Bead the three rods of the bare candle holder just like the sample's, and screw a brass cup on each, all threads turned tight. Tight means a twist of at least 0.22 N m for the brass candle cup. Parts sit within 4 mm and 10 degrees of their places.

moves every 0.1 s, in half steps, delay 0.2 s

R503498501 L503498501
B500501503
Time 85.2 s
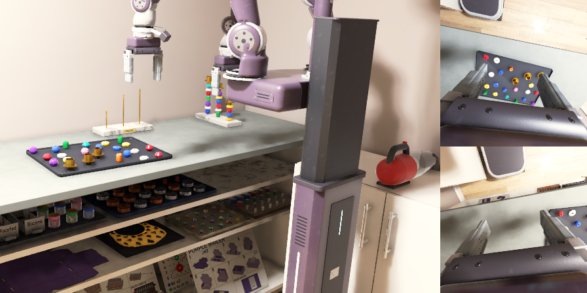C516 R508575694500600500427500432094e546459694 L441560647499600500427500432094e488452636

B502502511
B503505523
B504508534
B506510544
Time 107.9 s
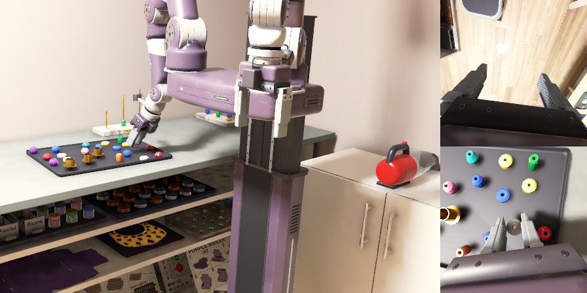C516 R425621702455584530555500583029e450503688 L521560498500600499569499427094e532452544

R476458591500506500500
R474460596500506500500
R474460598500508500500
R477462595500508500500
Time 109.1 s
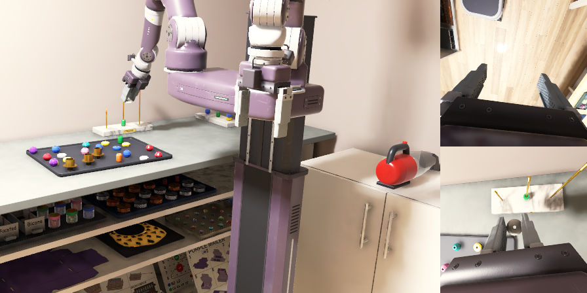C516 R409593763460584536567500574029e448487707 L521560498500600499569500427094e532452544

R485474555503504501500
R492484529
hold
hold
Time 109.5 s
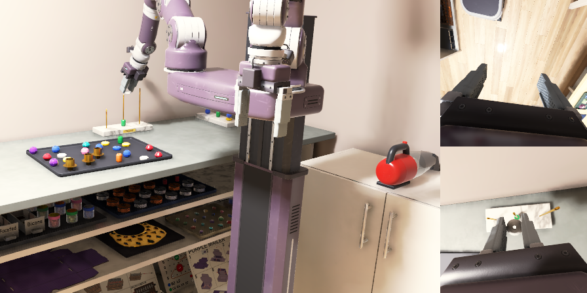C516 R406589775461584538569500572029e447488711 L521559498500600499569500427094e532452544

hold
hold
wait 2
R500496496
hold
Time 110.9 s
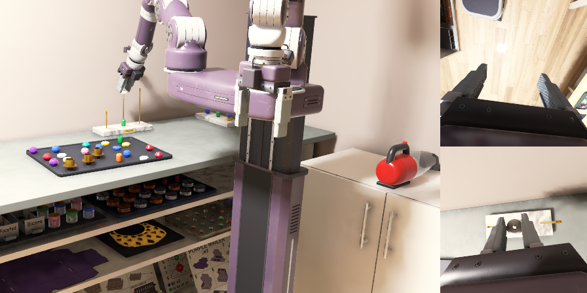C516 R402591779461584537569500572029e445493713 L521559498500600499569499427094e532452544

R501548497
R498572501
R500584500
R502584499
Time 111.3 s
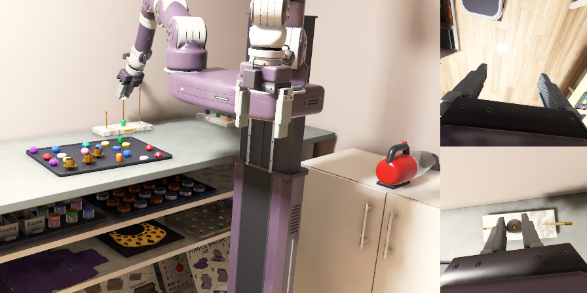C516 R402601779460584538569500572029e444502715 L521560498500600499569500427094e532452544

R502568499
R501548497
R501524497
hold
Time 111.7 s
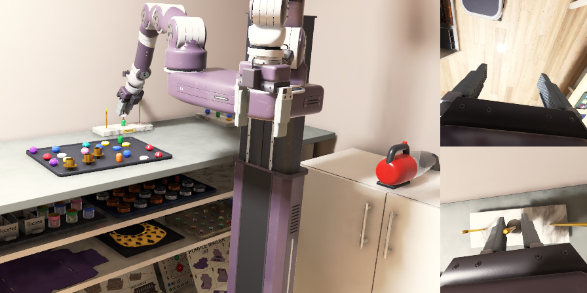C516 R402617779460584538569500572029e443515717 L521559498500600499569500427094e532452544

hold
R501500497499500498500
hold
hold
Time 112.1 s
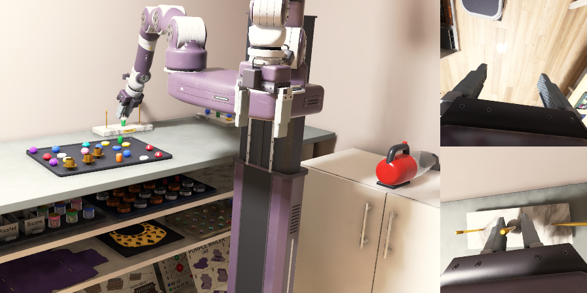C516 R401617780461584538569500572029e443516717 L521560498500600499569500427094e532452544

R501500497500500500513
hold
hold
hold
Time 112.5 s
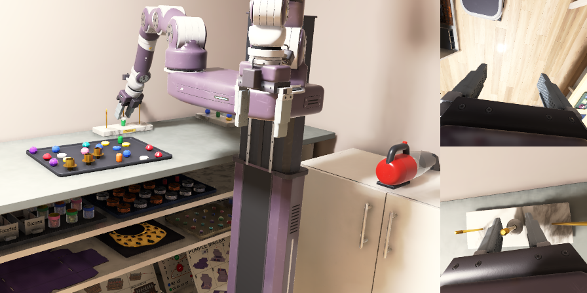C516 R401618779461584538569500572042e442516717 L521559498500600499569499427094e532452544

R505494496
R514482486500498500500
R524466473500494500500
R532456462500482500500
R537456451497470499500
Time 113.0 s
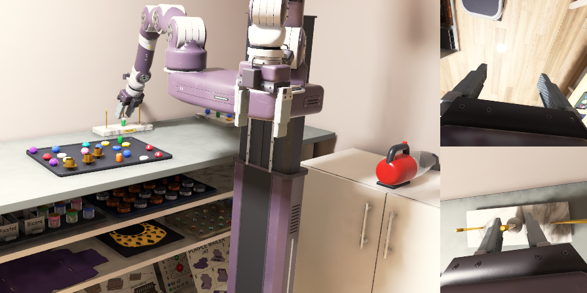C516 R403615778460584537568500573042e444511717 L521559498500600499569499427094e532452544

R537470442497466497500
R533488436497464497500
R529502431497462497500
R528510429497462497500
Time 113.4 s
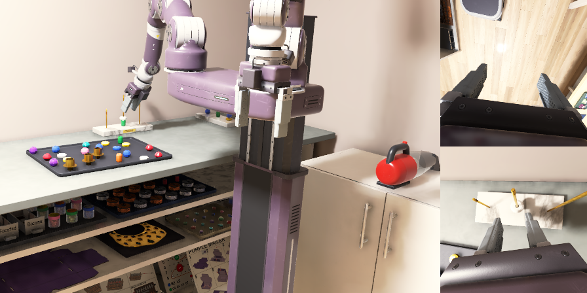C516 R411608767455585528551499586042e451501715 L521560498500600499569499427094e532452544

R528514424497464499500
R529516422497464499497
R530514424497462497500e516496507 Le500502500
R530514424497462497500
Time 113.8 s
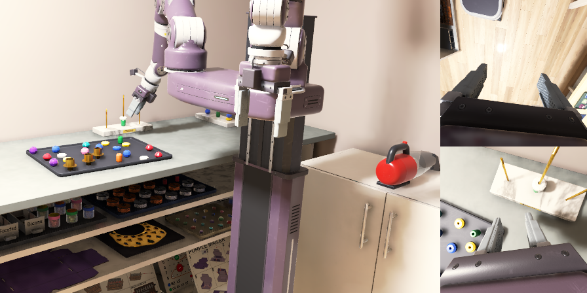C516 R417610752451586514526499597042e455499715 L521559498500600499569499427094e532452544

R530516424497464499500
R531516426499464498500
R532514423499462496500
R531514426499464496500
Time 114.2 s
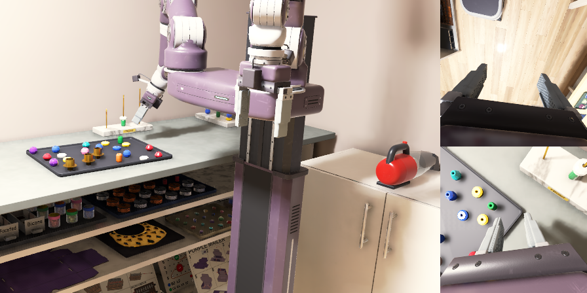C516 R424614736451587500498499600039e459498715 L521559498500600499569499427094e532452544

R531514426499464498500
R533514425499464498500
R532514427499464496500
R530514430500466496500
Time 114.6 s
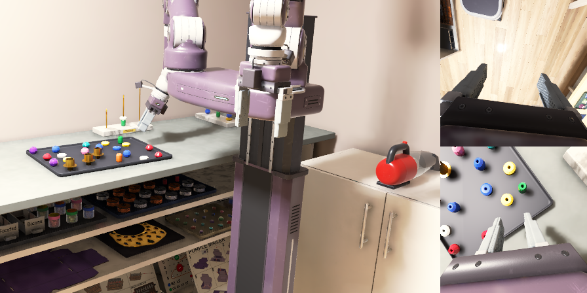C516 R431618720454588487471499596039e461499714 L521560498500600499569499427094e532452544

R526512440501472497500
R518508458499478498500
R508504477
hold
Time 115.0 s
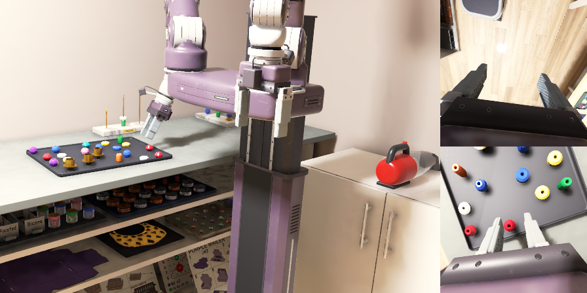C516 R438621706460589478450499586039e462501713 L521560498500600499569500427094e532452544

R501498497500500500500
hold
R500500500
R500500500
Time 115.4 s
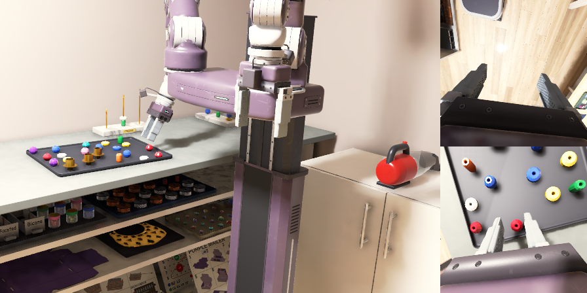C516 R438621705462589476447500585039e462501713 L521560498500600499569500427094e532452544

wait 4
R500500500
hold
R500498500
hold
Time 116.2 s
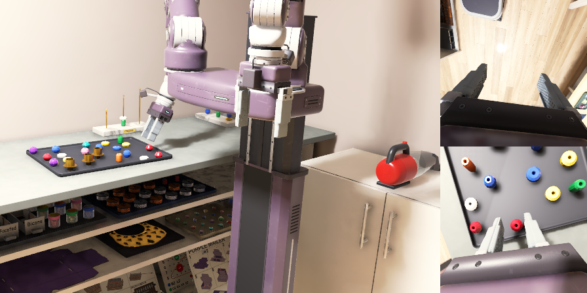C516 R438621705462589476447500585039e462501714 L521560498500600499569500427094e532452544

R500508500
R501526502
R501538504
R503538501
R502528499
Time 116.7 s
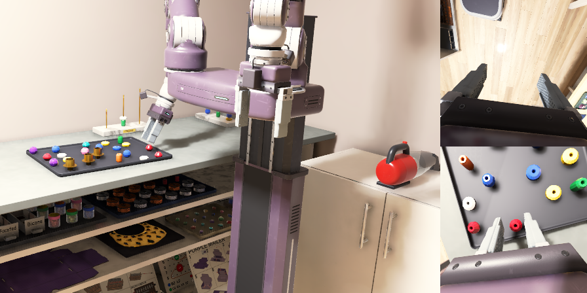C516 R438625705462589476447500585039e462506715 L521560498500600499569500427094e532452544

hold
hold
hold
R499500498500500500480
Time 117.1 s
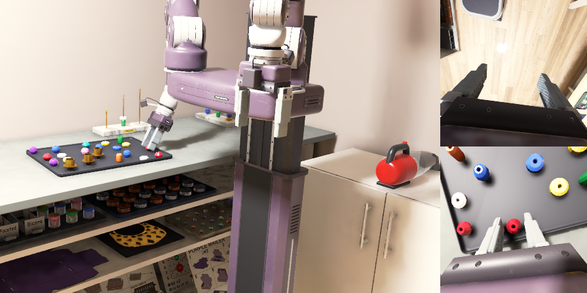C516 R439630706461589476447500585039e462510715 L521559498500600499569500427094e532452544

hold
hold
hold
R500486500
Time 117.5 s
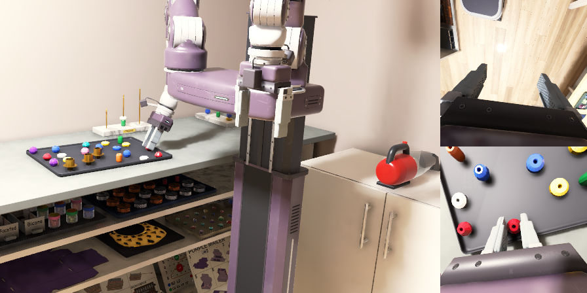C516 R439630706461589476447500585027e462510715 L521560498500600499569500427094e532452544

R500464500500502500490
R497448508500510500500
R489442521500524500500
R480448538500532500500
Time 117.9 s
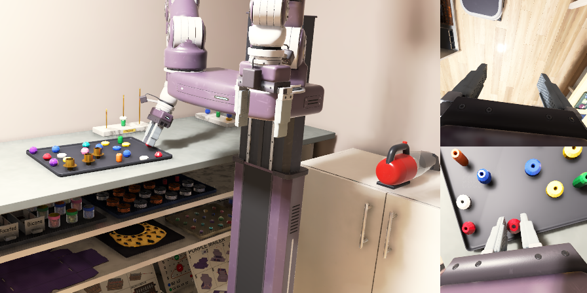C516 R438624707461589478450500587027e462503714 L521560498500600499569499427094e532452544

R473460551500534500500
R468468562500536500500
R464468568500536500500
R465468570501536502500
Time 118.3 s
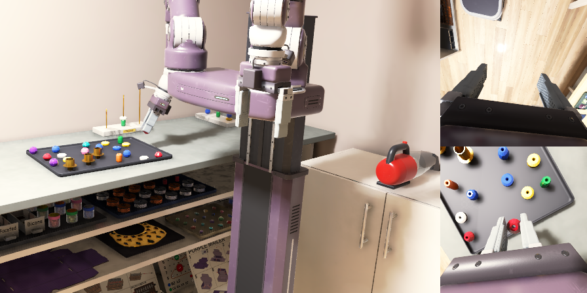C516 R433614717457589488474500597027e461495712 L521560498500600499569500427094e532452544

R468468571503536501500
R469470568502536499500
R469468568500536500500
R468468571502534499500
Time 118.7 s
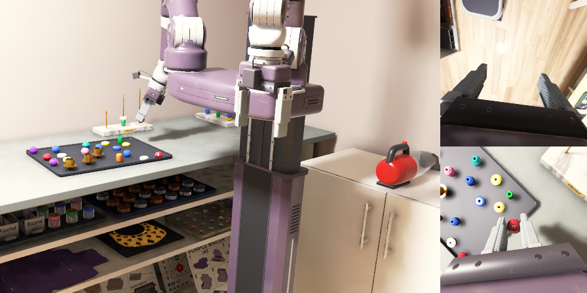C516 R425607733455589501502500600027e457490711 L521560498500600499569500427094e532452544

R468468571502536499500
R470468570503536501500
R470468570503536501500
R470468570502536499500
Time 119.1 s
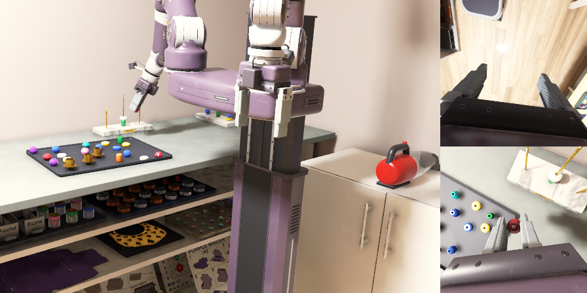C516 R418600749457589513529500596027e453488711 L521560498500600499569500427094e532452544

R470468570502536499500
R469466568502536499500
R471466567503534501500
R475470562503530501500
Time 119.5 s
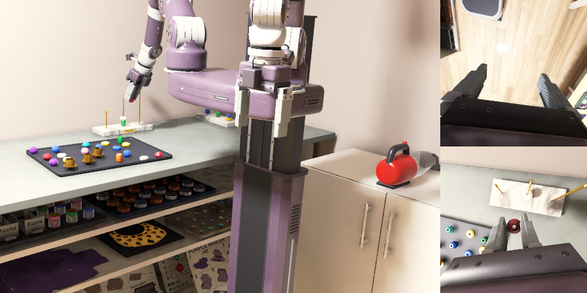C516 R411594764462589524554500584027e449487711 L521559498500600499569500427094e532452544

R480478549502524499500
R488484529502516499500
R495492510
R500496500
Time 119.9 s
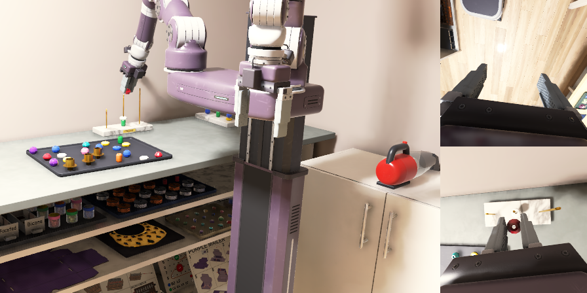C516 R406589775467589531569500573027e445489711 L521559498500600499569500427094e532452544

hold
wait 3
R501498497
R500498496
hold
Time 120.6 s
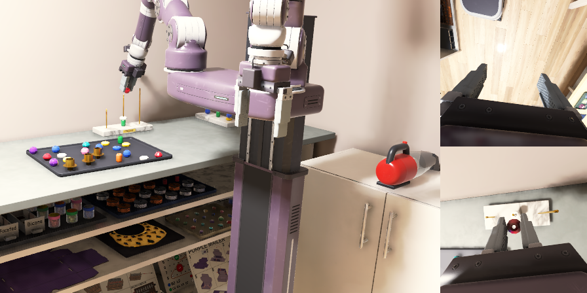C516 R406589775468589532569499573027e445489711 L521559498500600499569499427094e532452544

hold
hold
R489500511
R478502521
R481508518
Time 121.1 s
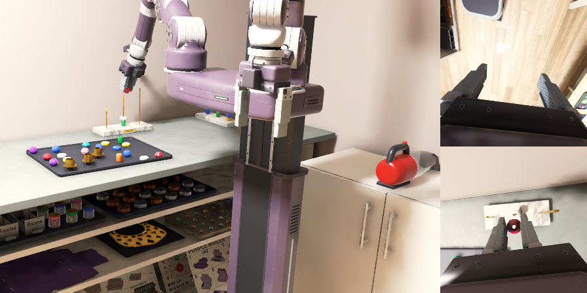C516 R406589775467589532569499573027e445490712 L521559498500600499569499427094e532452544

R489514511
R495516504
R499522498
R501540497
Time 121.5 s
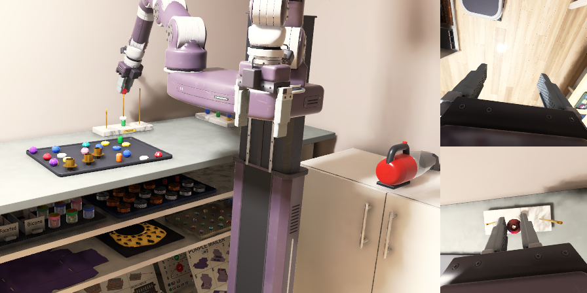C516 R402592779468589531569499573027e443495713 L521559498500600499569499427094e532452544

R500560500500500500500
R500572500
R502576499
R501562497
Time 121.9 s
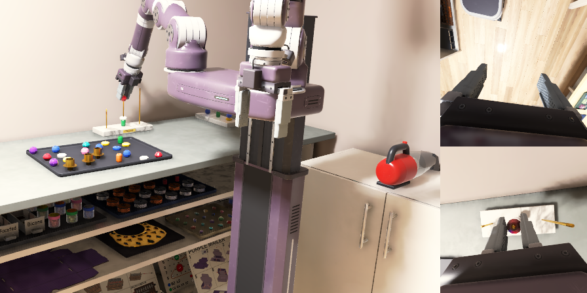C516 R402602779468589531569500573027e442505716 L521560498500600499569500427094e532452544

R501542497
R501520497
hold
hold
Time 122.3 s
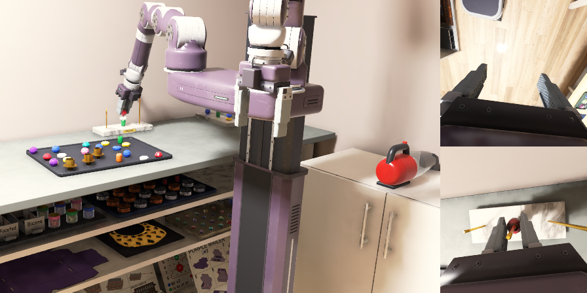C516 R402615779467589531569500572027e441514717 L521559498500600499569500427094e532452544

hold
R501500497500500500512
hold
hold
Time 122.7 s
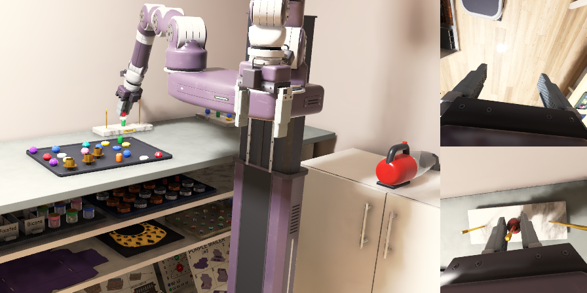C516 R402615779467589531569500573028e441514717 L521560498500600499569500427094e532452544

hold
R508488493
R519474482
R530460462501492502500
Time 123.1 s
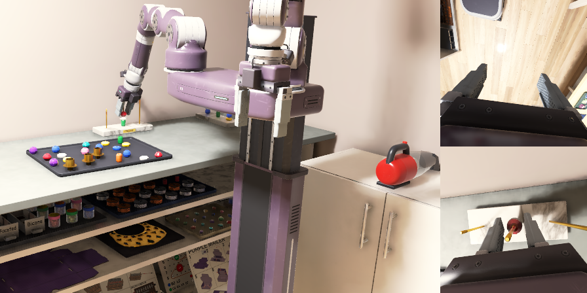C516 R403614779467589531569500573039e442513717 L521559498500600499569499427094e532452544

R537452442501478502500
R526462425501470502500
R505488410501468502500e509462479
R488510404499468503500e495482483
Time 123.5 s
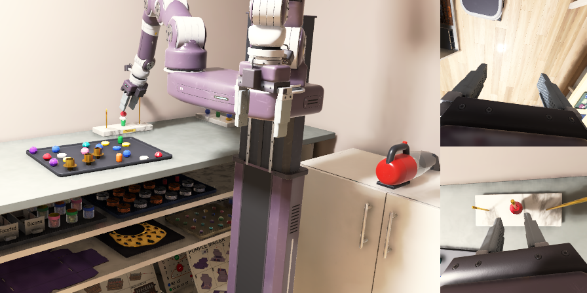C516 R409606768462588528558499581039e446499714 L521560498500600499569499427094e532452544

R478520401499468503500
R475524398500468504500
R474524396500468504500
R477522397500468504500
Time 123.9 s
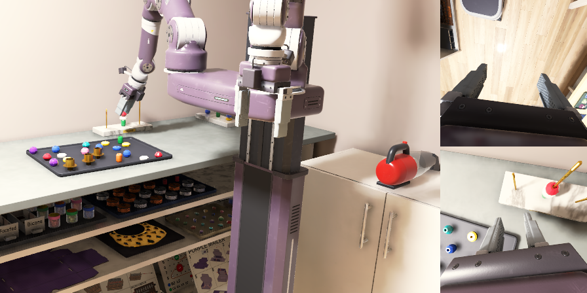C516 R405609747455587519538500593039e444497709 L521559498500600499569499427094e532453545

R477522397500468504500
R477522399500470504500
R476522400500470504500
R476522400500468504500
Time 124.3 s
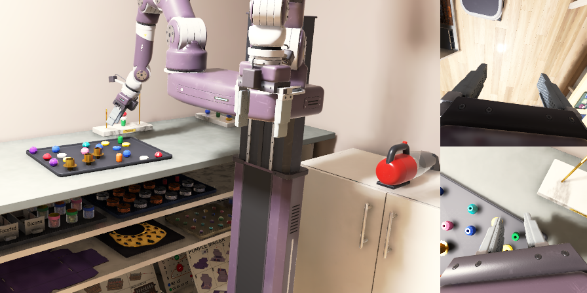C516 R400615725449586509516499599039e440499702 L521560498500600499569499427094e532453545

R478522401498470505500
R482520410497472503500
R486514432499478503500
R491508456499486503500
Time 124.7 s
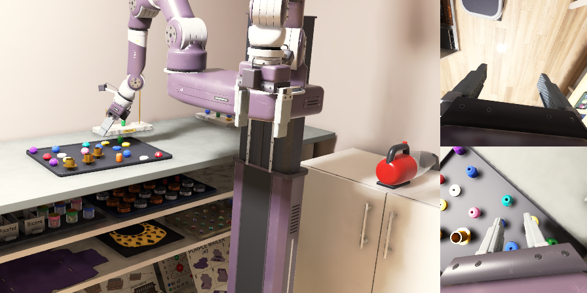C516 R394620704447585497494500600039e434503696 L521560498500600499569499427094e532453545

R497502482
hold
hold
hold
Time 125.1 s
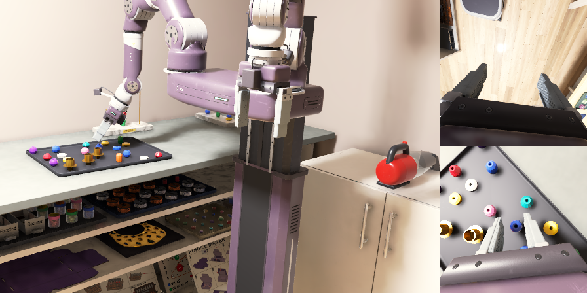C516 R393621699446584493488500599039e432505694 L521560498500600499569500427094e532453545

hold
R499518498
R499534498
R500538500
R500532500
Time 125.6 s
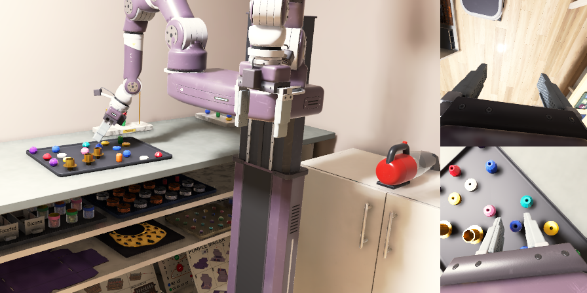C516 R393624698446584493487500599039e432509695 L521560498500600499569500427094e532453545

R500518500
R502504499
hold
R502498499500500500480
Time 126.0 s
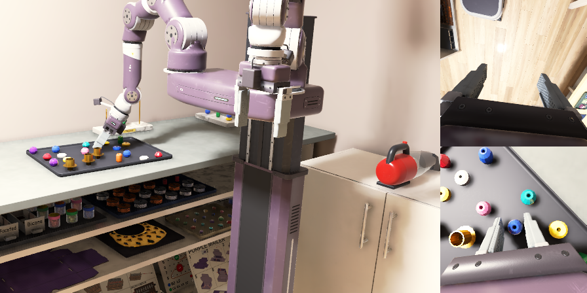C516 R393630699446584493487500599039e431513695 L521560498500600499569500427094e532453545

hold
hold
hold
R500494500
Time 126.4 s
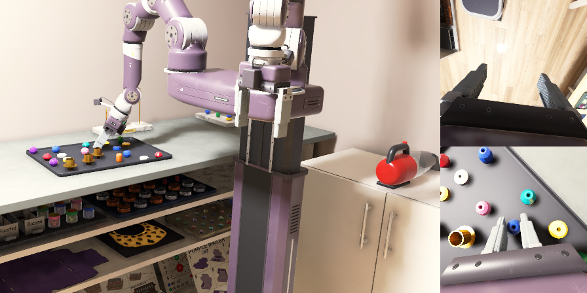C516 R393630699446584493487500599027e431513695 L521560498500600499569500427094e532453545

R500474500
R501452504500504500490
R505438524500514500500
R510436548500524500500
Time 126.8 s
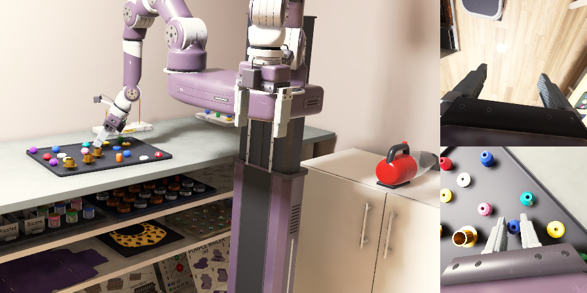C516 R393625699446584494489500599027e432508694 L521560498500600499569499427094e532453545

R513446572500530500500
R514456589500532500500
R515460597500532500500
R515460599502532499500
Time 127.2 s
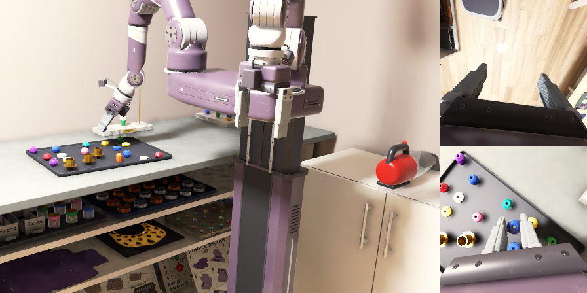C516 R395613714446584505510500600027e438498697 L521560498500600499569500427094e532453545

R517462597502530499500
R517460599502530499500
R519460598502532499500
R519460598502532499500
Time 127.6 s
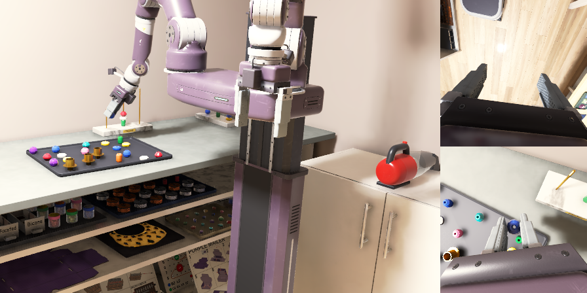C516 R399604736448584517532500595027e443492702 L521560498500600499569500427094e532453545

R517458599502532499500
R518458600502532499500
R519460598502530499500
R517462592502530499500
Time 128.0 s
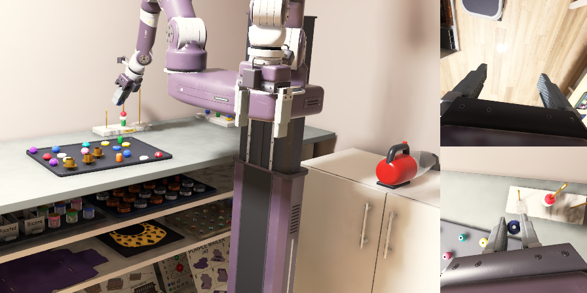C516 R403595757454584529554500584027e446489707 L521560498500600499569500427094e532453545

R515466576502526499500
R511474556502518499500
R505484530
R502492510
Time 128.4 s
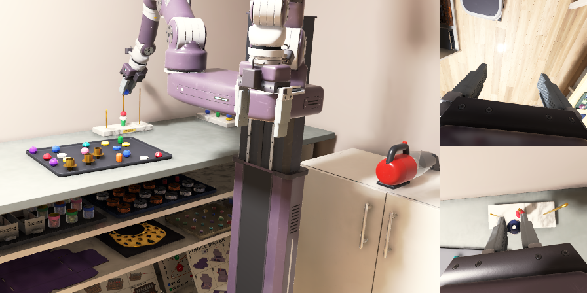C516 R406589774460584537568500573027e447488711 L521559498500600499569500427094e532453545

R501496502501502502500
hold
hold
R487500510
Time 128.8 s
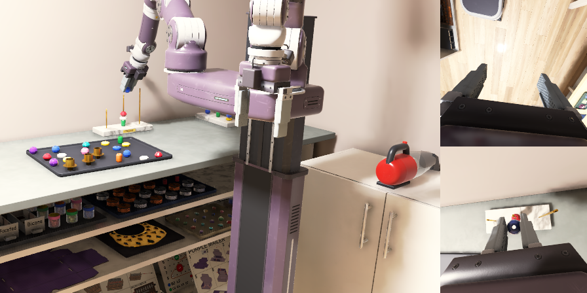C516 R406588775460584538569500572027e447489711 L521560498500600499569500427094e532453545

R474504521
R478512520
R485516512
R493520505
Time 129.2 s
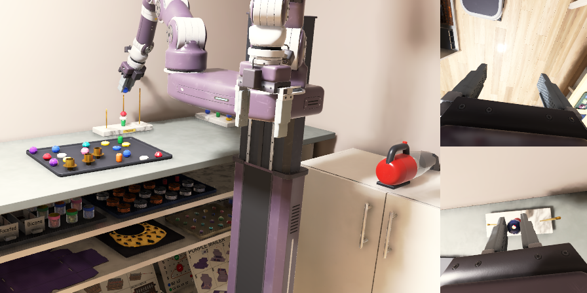C516 R403590779461584537569500572027e445493712 L521559498500600499569500427094e532453545

R499526498
R501548497
R501570497
R500564500
